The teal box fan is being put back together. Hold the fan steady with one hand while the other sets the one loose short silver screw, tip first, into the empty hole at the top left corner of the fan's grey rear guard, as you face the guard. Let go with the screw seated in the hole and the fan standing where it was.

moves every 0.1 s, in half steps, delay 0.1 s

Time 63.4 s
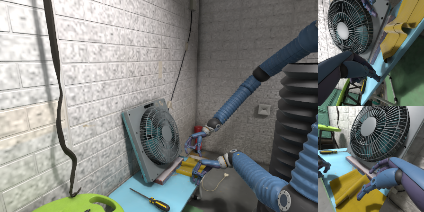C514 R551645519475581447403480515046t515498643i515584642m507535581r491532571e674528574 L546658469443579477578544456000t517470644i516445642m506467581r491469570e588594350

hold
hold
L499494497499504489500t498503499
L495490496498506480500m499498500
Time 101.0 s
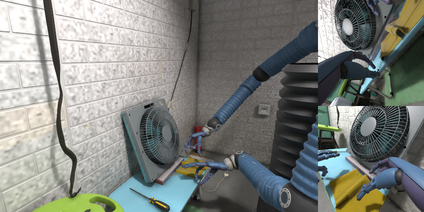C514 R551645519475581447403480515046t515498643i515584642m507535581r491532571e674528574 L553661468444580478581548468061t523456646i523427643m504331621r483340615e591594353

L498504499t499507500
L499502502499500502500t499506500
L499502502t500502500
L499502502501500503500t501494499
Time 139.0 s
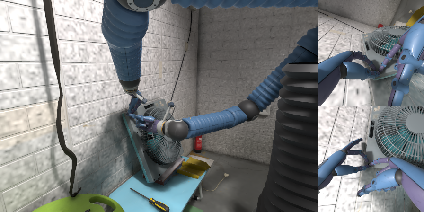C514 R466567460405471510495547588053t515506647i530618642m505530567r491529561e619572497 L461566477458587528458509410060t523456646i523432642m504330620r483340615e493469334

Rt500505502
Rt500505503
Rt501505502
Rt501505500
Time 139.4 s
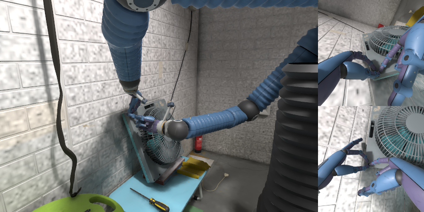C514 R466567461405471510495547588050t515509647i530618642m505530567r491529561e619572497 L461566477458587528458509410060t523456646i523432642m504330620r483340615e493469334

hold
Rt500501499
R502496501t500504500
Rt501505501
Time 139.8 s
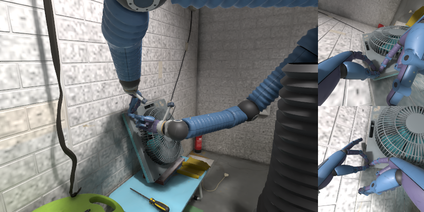C514 R466567460405471510495547588046t516513647i530618642m505530567r491529561e619572497 L461566477458587528458509410060t523456646i523432642m504330620r483340615e493469334

R503498499
R504500499
R504500499t499495499
Rt499492498
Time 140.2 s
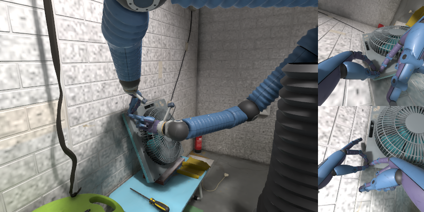C514 R466567460405471509494547588041t517517648i530618642m505530567r491529561e619572497 L461566477458587528458509410060t523456646i523432642m504330620r483340615e493469334

R502498501t499491497
Rt499492497
R500498500t499494497
hold
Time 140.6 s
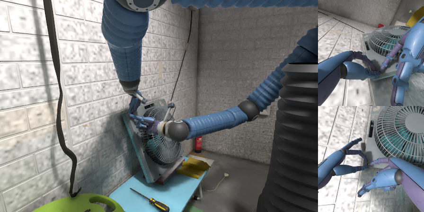C514 R466568460405471509494547588054t516505645i530618642m505530567r491529561e619572497 L461566477458587528458509410060t523456646i523432642m504330620r483340615e493469334

Rt500500498
Rt500505502
Rt500505503
Rt500505502
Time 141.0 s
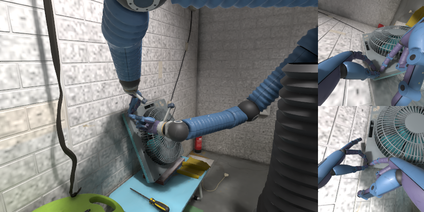C514 R466568460405471510495547588052t515507647i530618642m505530567r491529561e619572497 L461566477458587528458509410060t523456646i523432642m504330620r483340615e493469334

Rt501505500
Rt501505500 L504496499
Rt501505500 L505496497
Rt501505501 L502496494
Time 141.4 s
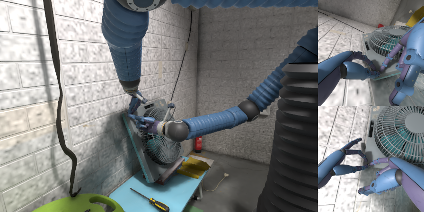C514 R466568460405471510495547588045t516514647i530618642m505530567r491529561e619572497 L461566477458587528458509410060t523456646i523432642m504330620r483340615e493469333

Rt501505501 L500496494
Rt500501500 L501498492
Rt499494498 L502500494
Rt498490497 L503502497
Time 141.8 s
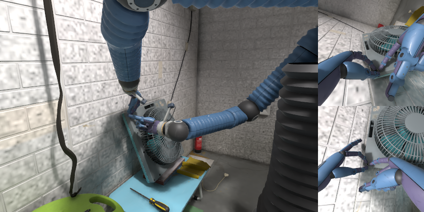C514 R466568460405471510495547588043t517516648i530618642m505530567r491529561e619572497 L460566475458587528458509410060t523456646i523432642m504330620r483340615e493469332

Rt499490497 L503500499
Rt499492497
Rt499496498
Rt500500498
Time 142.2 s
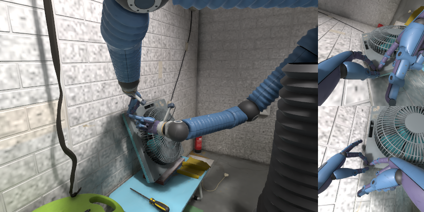C514 R466568460405471510495547588053t516506647i530618642m505530567r491529561e619572497 L460567474458587528458509410060t523456646i523432642m504330620r483340615e493470332

Rt500505502
Rt500505503
Rt500505502
Rt501505500
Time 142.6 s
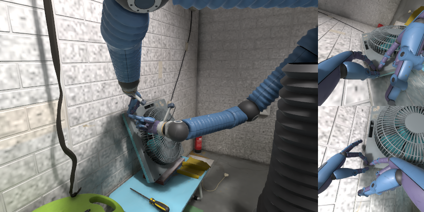C514 R466568460405471510495547588050t515509647i530618642m505530567r491529561e619572497 L460567474458587528458509410060t523456646i523432642m504330620r483340615e493470332

Rt501505500 L504498501
Rt501503500 L504500501
Rt501505500
L504498499
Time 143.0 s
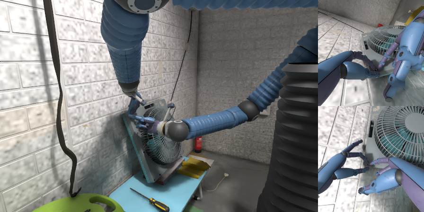C514 R466568460405471510495547588045t516514648i530618642m505530567r491529561e619572497 L460567475458587528458509410060t523456646i523432642m504330620r483340615e493470332

Rt500504500 L504498499
Rt500504501
Rt500504501
Rt500501500
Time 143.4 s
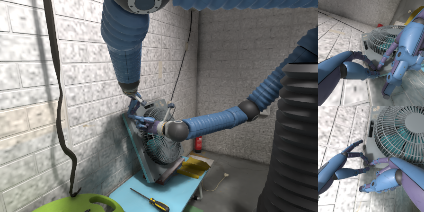C514 R466568460405471510495547588040t517519648i530618642m505530567r491529561e619572497 L460568474458587528458509410060t523456646i523432642m504330620r483340615e493470332

Rt499492499
Rt499487497
Rt499488497
Rt499491496
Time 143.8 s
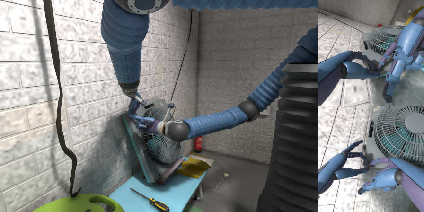C514 R466568460405471510495547588050t516509646i530618642m505530567r491529561e619572497 L460568474458587528458509410060t523456646i523432642m504330620r483340615e493470332

hold
hold
Rt500500498 L504498499
Rt500505502
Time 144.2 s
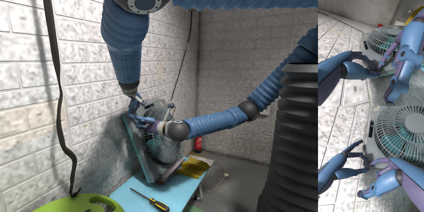C514 R466568460405471510495547588054t515505644i530618642m505530567r491529561e619572497 L460568474458587528458509410060t523456646i523432642m504330620r483340615e493470332

Rt500505503
Rt500505502 L504498501
Rt501505501
Rt501505500
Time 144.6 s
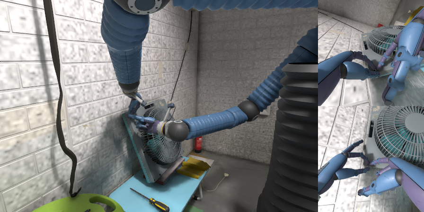C514 R466568460405471510495547588049t516509647i530618642m505530567r491529561e619572497 L460568474458587528458509410060t523456646i523432643m504330620r483340615e493471332

hold
Rt500501499
Rt500504501
Rt501505501
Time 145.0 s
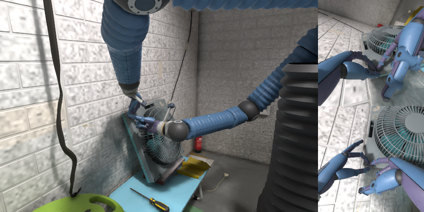C514 R466568460405471510495547588045t516514647i530618642m505530567r491529561e619572497 L460568474458587528458509410060t523456646i523432643m504330620r483340615e493471332

hold
Rt499493498
Rt498489497
Rt498490497
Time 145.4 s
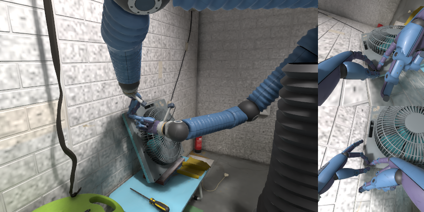C514 R466568460405471510495547588047t516512647i530618642m505530567r491529561e619572497 L460568474458587528458509410060t523456646i523432643m504330620r483340615e493471332

Rt499493497
hold
Rt500500498 L504494499
Rt500505502 L507492498e499498502
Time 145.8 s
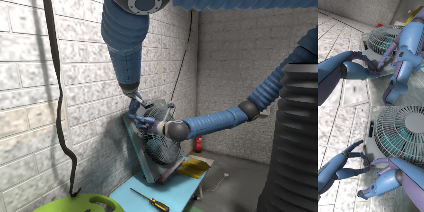C514 R466568460405471510495547588054t515505645i530618642m505530567r491529561e619572497 L460568474458587528458509410060t523456646i523432643m504330620r483340615e493471332

Rt500505503 L507490498
Rt501505502 L506490496
Rt501505500 L496492480
L484496463
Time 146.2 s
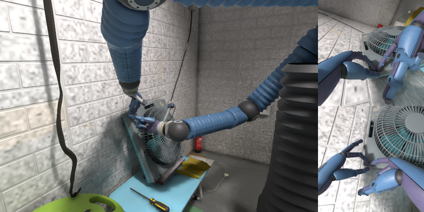C514 R466568460405471510495547588049t516510648i530618642m505530567r491529561e619572497 L461567473458587528458509410060t523456646i523432643m504330620r483340615e493469331

Rt500501499 L479498449
Rt500504500 L478500445e513524454
Rt501505501 L481498456
L489496475
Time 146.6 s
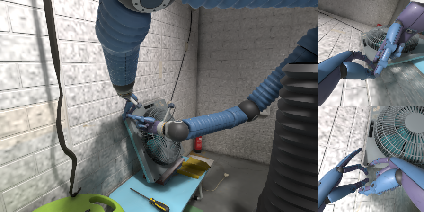C514 R466568460405471510495547588045t516514647i530618642m505530567r491529561e619572497 L456568464458587528458509410060t523456646i523432643m504330620r483340615e495472322

L499500491
Rt499495499
R501496503t499491498
Rt499491497
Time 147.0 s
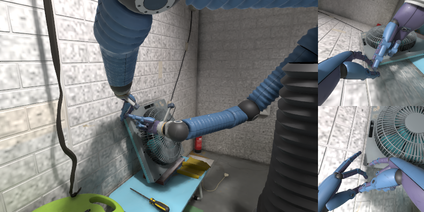C514 R466568460405471510495547588045t516514648i530617642m505530567r491529561e619571497 L455568461458587528458509410060t523456646i523432643m504330620r483340615e496473319

R502496501t499492497 Li500499500
Rt499494497 Li500498500
L502496501
Rt500501498 Li500498500
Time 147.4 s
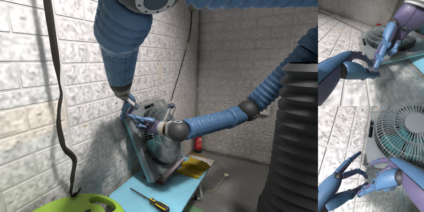C514 R466568460405471509495547588053t515505647i530617642m505530567r491529561e619571497 L455568460458587528458509410061t523456646i523431643m504330620r483340615e496473319

Rt500505502 Li500498500
Rt500505503
Rt500505502 Li500498500
Rt501505500 Li500498500
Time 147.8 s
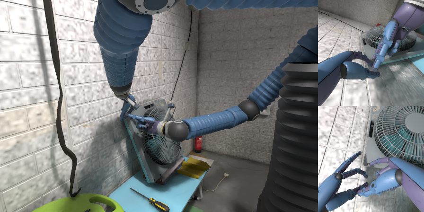C514 R466568460405471509494547588050t515509647i530617642m505530567r491529561e619571497 L454568460458587528458509410062t523456646i523428643m504330620r483340615e496473319

Rt501505500
Rt501505500 Li500498500
Rt501505501
Rt501505501 Li500498500
Rt500502500 Li500498500
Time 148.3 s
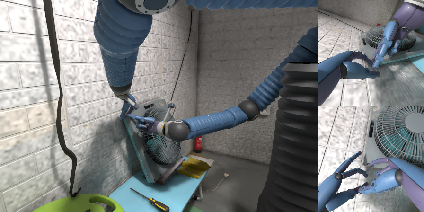C514 R466568460405471509494547588043t517515648i530617642m505530567r491529561e619571497 L454568460458587528458509410063t523456646i523426643m504330620r483340615e496473319

Rt499494498 Lt500501500i498482501m500501501
Rt498490497 Li498482501
Rt498489497 Li499482500
Rt499492497 Li501482498
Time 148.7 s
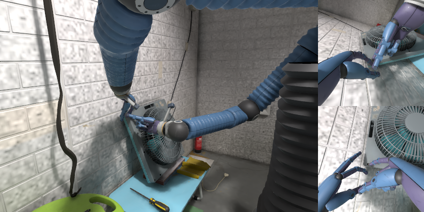C514 R466568460405471509494547588048t516510646i530617642m505530567r491529561e619571497 L454568460458587528458509410071t523457645i522410644m504330621r483340615e496473319

Lt500499500i501482497
Li501482496
Rt500501498 Li501486496
Rt500505502 Lt500501500i501490497
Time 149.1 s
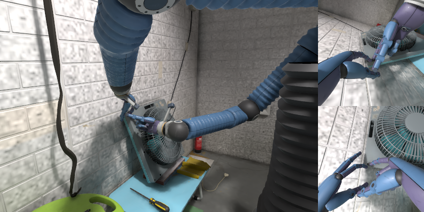C514 R466568460405471509494547588054t515505646i530617642m505530567r491529561e619571497 L454568460458587528458509410082t523456646i523387641m504331621r483340615e496473319

Rt500505503 Li501494498
Rt500505502
Rt501505500 Lt500498500
Rt501505500 Lt500496499i500499500
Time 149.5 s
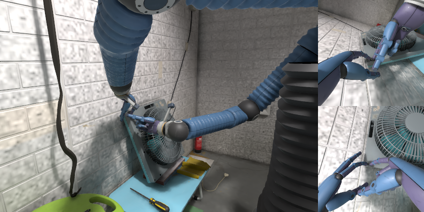C514 R466568460405471509494547588050t515508647i530617642m505530567r491529561e619571497 L454568460458587528458509410088t523457646i524377638m504331621r483340615e496473319

hold
Rt501505500 Lt500499500
Rt501505501 Lt500499500
Rt501505501
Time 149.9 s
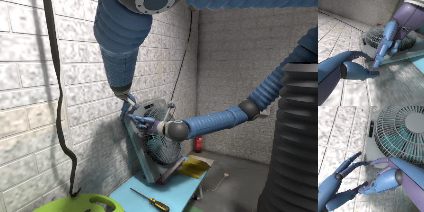C514 R466568460405471509494547588044t516515647i530617642m505530567r491529561e619571497 L454568460458587528458509410085t523453645i524376637m504331621r483340615e496473319

Rt500501500 Lt500502500
Rt499494499 Lt500502500
Rt498490497 Lt500501500
Rt498490497 Lt500497500
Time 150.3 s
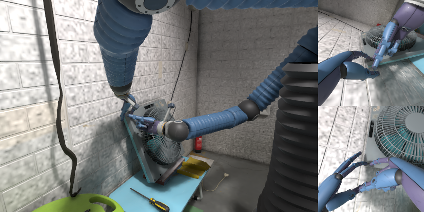C514 R466568460405471509494547588043t517515648i530617642m505530567r491529561e619571497 L454568460458587528458509410086t523454645i524376637m504331621r483340615e496473319

Rt499492496
Lt500499500
Rt500498499 Lt500506500
Rt500500498 L501500503t499507501
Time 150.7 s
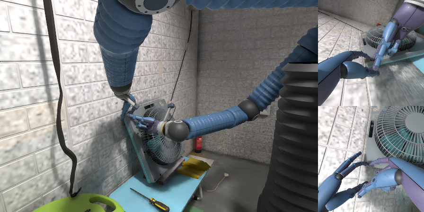C514 R466568460405471509494547588054t515505647i530617642m505530567r491529561e619571497 L454568460458587528458509410084t523452645i524376637m504331621r483340615e496473319

Rt500505502 L500502506t500502500
Rt500505503 L498502508t501495500
Rt500505502 L498502508t501495499
Rt501505500 Lt500499500
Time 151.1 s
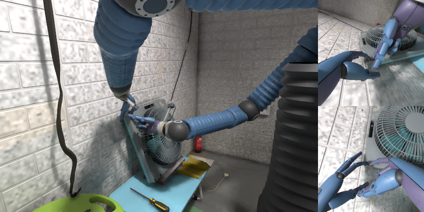C514 R466568460405471509495547588051t515508647i530617642m505530567r491529561e619571497 L454569461458587528458509410087t523456646i524376637m504331621r483340615e496474320

Rt501505500 L501498503t499509500
Rt501505500 L501496503
Rt501505501 Lt499508500
Rt501505501 Lt499507499
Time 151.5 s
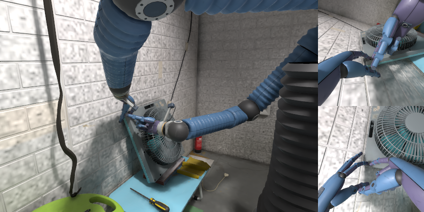C514 R466568460405471509494547588045t516514647i530617642m505530567r491529561e619571497 L453569462458587528458509410093t523462646i524376637m504331621r483340615e496475320

Rt500502500 Lt499506499
Rt499494498
Rt499490497 Lt500502499
Rt499490497 L502496501
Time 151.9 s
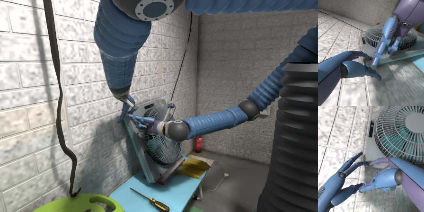C514 R466568460405471509494547588044t517515648i530617642m505530567r491529561e619571497 L453569462458587528458509410101t521469645i524376637m504331621r483340615e496475320

Rt499492497
Rt499496498 L501496503
Rt500500498
Rt500505502 L502496501
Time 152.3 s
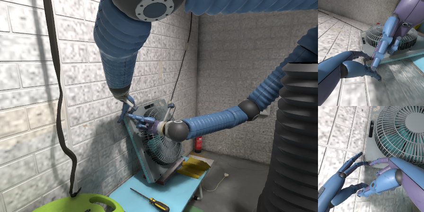C514 R466568460405471509494547588053t515505646i530617642m505530567r491529561e619571497 L453569462458587528458509410101t522470644i524376637m504331621r483340615e496475321

Rt500505503
Rt500505502
Rt501505500
Rt501505500
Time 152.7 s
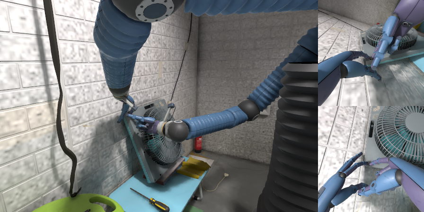C514 R466568460405471509494547588049t515509647i530617642m505530567r491529561e619571497 L453569462458587528458509410101t522470644i524376637m504331621r483340615e496475321

hold
Rt501505500 L504498501
Rt501505501
Rt501505501 L504498499
Rt500501500 L504498499i500501501
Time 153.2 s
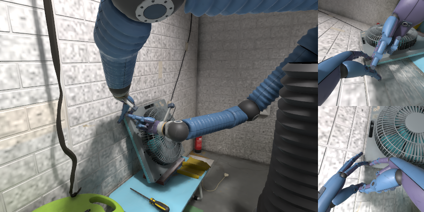C514 R466568460405471509494547588042t517517648i530617642m505530567r491529561e619571497 L453570462458587528458509410101t522470644i524376637m504331621r483340615e496476321

Rt499493498
Rt498489497
Rt498488496 L504498499
Rt499492497
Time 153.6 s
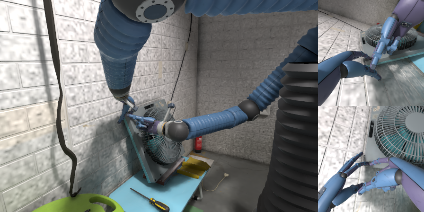C514 R466568460405471509495547588050t516509646i530618642m505530567r491529561e619571497 L453570462458587528458509410101t522470644i524376638m504331621r483340615e496476320

Li500500499
hold
Rt500500497
Rt500505502
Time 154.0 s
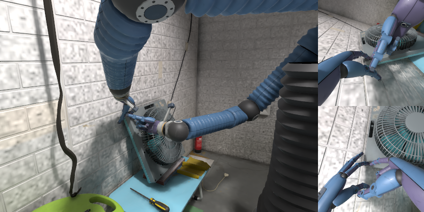C514 R466568460405471510495547588054t515505645i530618642m505530567r491529561e619571497 L453570462458587528458509410101t522470644i524376637m504331621r483340615e496476320

Rt500505503 Li500501501
Rt500505502 Li500501502
Rt501505500 Li500502502
Rt501505500
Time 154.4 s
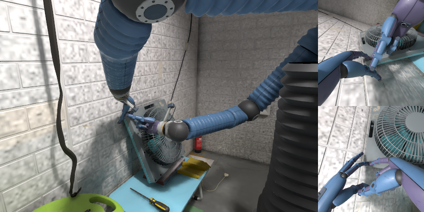C514 R466568460405471510495547588049t515509647i530618642m505530567r491529561e619571497 L453570462458587528458509410101t522470644i524376638m504331621r483340615e496476320

Rt501505501
Rt501505501 Li500501500
Li500500499
Rt499496499 Li500499499
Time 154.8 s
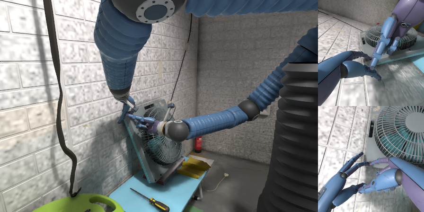C514 R466568460405471509494547588043t517516648i530618642m505530567r491529561e619571497 L453570462458587528458509410101t522470644i524377639m504331621r483340615e496476320

Rt499494498 Li500498498
Rt499497499 Li501498499
Rt500500499 Li501499500
Rt499494497 Li500501501
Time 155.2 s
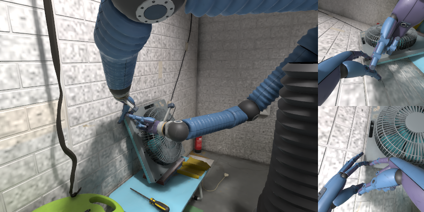C514 R466568460405471510495547588048t516511647i530618642m505530567r491529561e619571497 L453570462458587528458509410102t522470644i524375637m504331621r483340615e496476320

hold
Rt500497498
Rt501505502
Rt501505502 L504496499
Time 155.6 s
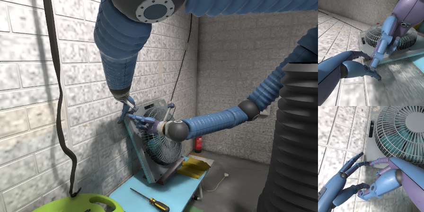C514 R466568460405471510495547588053t515506645i530618642m505530567r491529561e619571497 L453570462458587528458509410101t522470644i524376637m504331621r483340615e496476320

Rt500505501
Rt500504500
Rt501505501
Rt501505500
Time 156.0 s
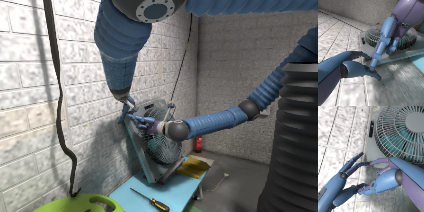C514 R466568460405471510495547588046t516513648i530618642m505530567r491529561e619571497 L453570462458587528458509410101t522470644i524376638m504331621r483340615e496476320

Rt500501500
Rt499494498
Rt499491498
R502496501t499492497
Rt499495497 L504494501
